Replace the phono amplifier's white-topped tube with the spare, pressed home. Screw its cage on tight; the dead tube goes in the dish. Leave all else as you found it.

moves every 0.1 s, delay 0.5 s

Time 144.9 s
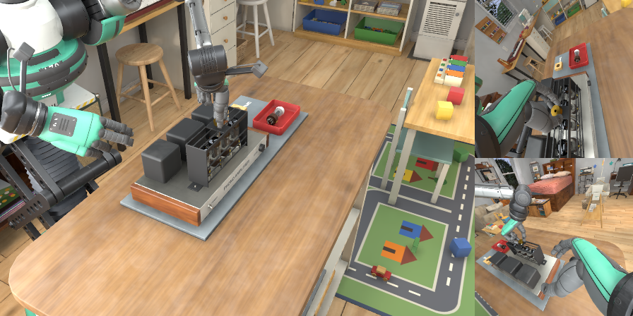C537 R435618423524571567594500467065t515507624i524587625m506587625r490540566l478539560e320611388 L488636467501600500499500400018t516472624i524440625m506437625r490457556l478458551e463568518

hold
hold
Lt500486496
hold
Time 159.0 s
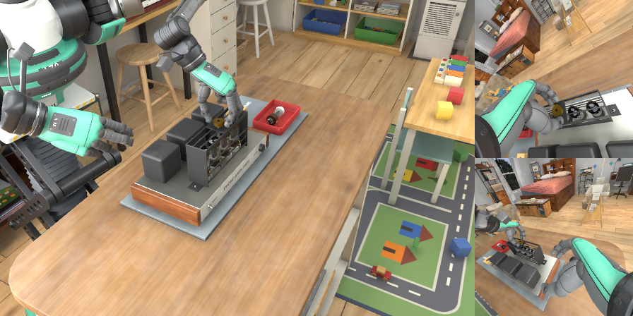C537 R436618423524571567594500467065t515507624i524587625m506587625r490540566l478539560e320611388 L487636467500600499400500504032t515476624i524430625m507429626r490460566l479461559e473580553

L499498501501442500500e484487461
L500498501500447500500e487494468
L500499501500462500500
L500500500500478500500
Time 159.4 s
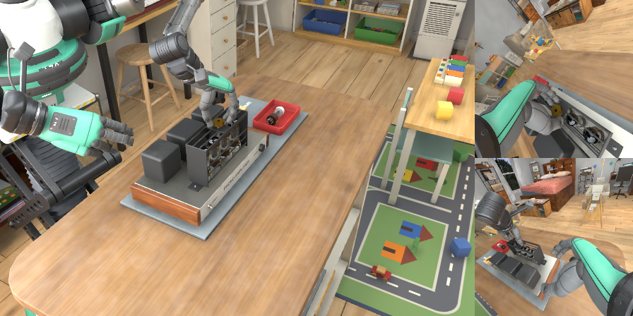C537 R436618423524571567594500467065t515507624i524587625m506587625r490540566l478539560e320611388 L487637467500600500429500430032t515476624i524430625m507429626r490460566l479461559e469571532

L500500500500491501500
hold
hold
hold
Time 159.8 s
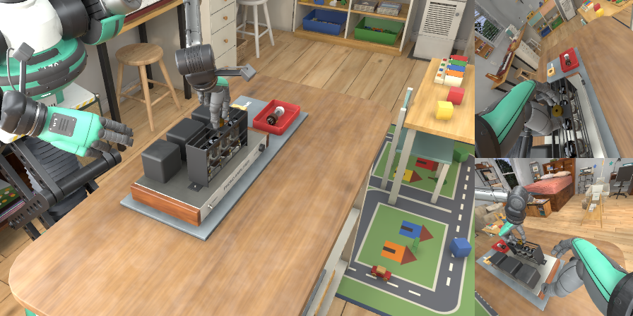C537 R436619423523571567594500467065t515507624i524587625m506587625r490540566l478539560e320611388 L487636468501600500491500400032t515476624i524430625m507429626r490460566l479461559e463568520

hold
hold
L499501500t500495500i500505500m500506500
L499502500500501500500
Li500505500m500506500
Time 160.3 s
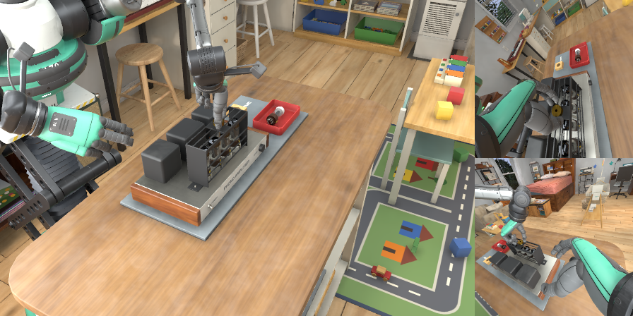C537 R436618423524571567594500467065t515507624i524587625m506587625r490540566l478539560e320611388 L487636468500600500499500400032t515476624i524430625m507429626r490460566l479461559e464569519

L500501500500502500500t500501500i500505500m500506500
Li500505500m500506500
L500500501500505500500i500505500m499501499
L500500500500524500500t500498500i500501500m499502499
L500500499499545500500t500493499i499501499m499504498r500500499e499483516
L499499499499557500500t500489498i499503499m500506498r500500497l501500497
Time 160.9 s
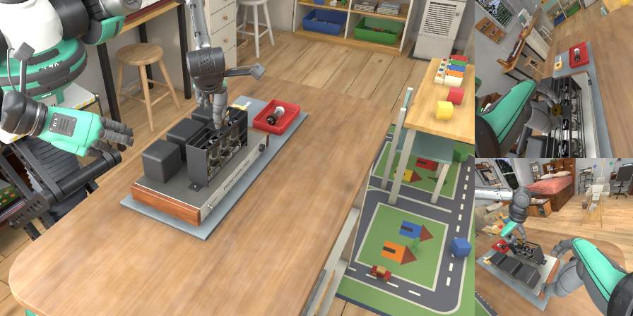C537 R436618423524571567594500467065t515507624i524587625m506587625r490540566l478539560e320611388 L487637467500600500498500400022t515473624i524436625m507436626r490460566l479461559e464569519

L499499500500559500500t500488497i499505498m500507498e500480532
L499499499500559499500r500500497
L500499499500559500500t499489497i499507498m500508497r500500497l501500498
L499499499499559500500l500500498
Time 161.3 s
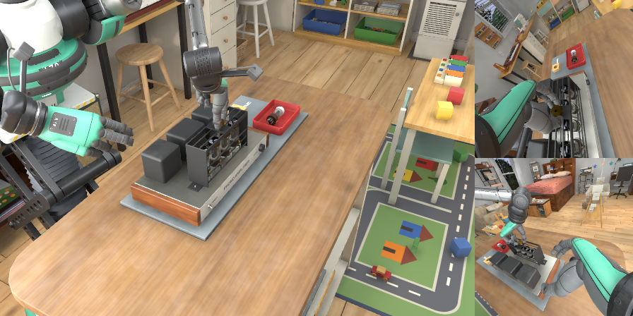C537 R436618423523571567594500467065t515507624i524587625m506587625r490540566l478539560e320611388 L487637468500600500477500403021t515474624i524438626m506437625r490460566l479461559e464566522

L500499500499559500500r500500497l500500498e508513558
L499499500499559500500t499489497r500500497l500500498
L499499500500559500500e504528558
L499499500500557500500i499505498r500499498l500499498
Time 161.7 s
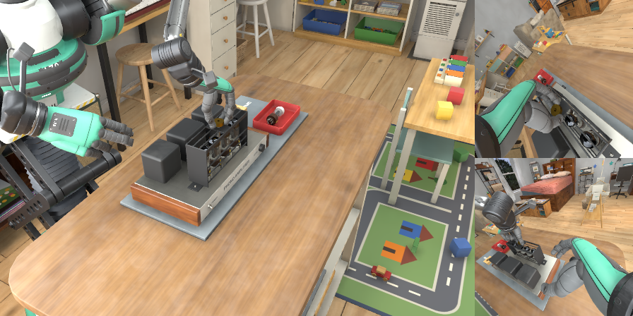C537 R436618423524570567594500467065t515507624i524587625m506587625r490540566l478539560e320611388 L487637467500600500413500451019t516472624i524438625m506438626r490460562l479461556e465560537

L499499500499555500500
L499499501499551501500
L500499501499547501500t499489497r499499499l500499499
L500499500500544501500
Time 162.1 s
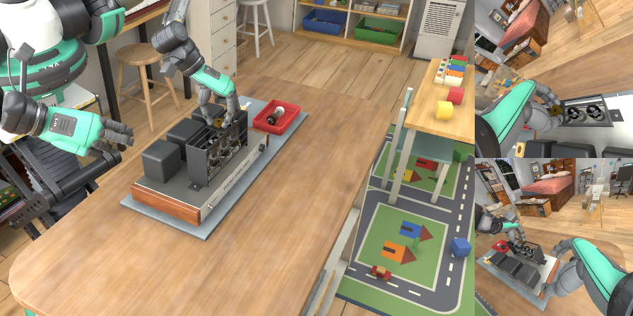C537 R436618423524571567594500467065t515507624i524587625m506587625r490540566l478539560e320611388 L487637467500600500405500530019t516472624i524439625m506438626r490460559l479461554e468567560

L500499500500544501500e505521502
Re500499500 L500499500500545501500i499505499m500507498r500499499l500499499e508529494
L500500501499548501500
L500500501499554501500
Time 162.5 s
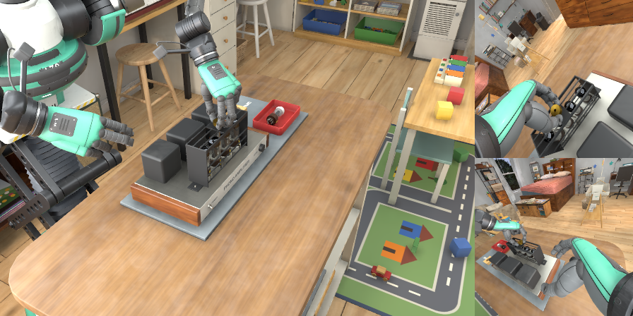C537 R436618423524571567594500467065t515507624i524587625m506587625r490540566l478539560e320611388 L486637467500600501451500587019t515472624i524439625m506438626r491459558l479460552e468576572

L499500501500558501500
L499500501500560501500
L499499501500548501500
L499499501500526501500
